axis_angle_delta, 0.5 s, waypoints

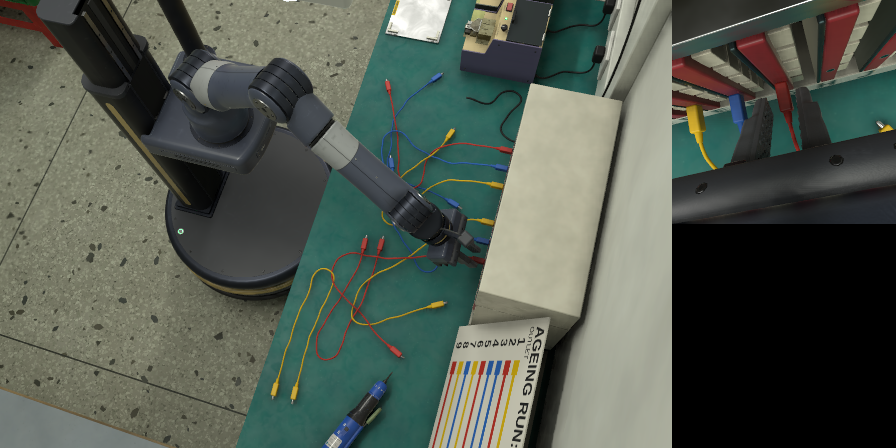R 741 -205 840, 60 1 -80, 2 -100 0, 24. Base. Camera 754 -693 2248, -21 32 -92, 95 30 -11

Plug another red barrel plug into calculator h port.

position: -8.9 -0.9 0.5; rotation: -0.02 0.12 0.99 30.6
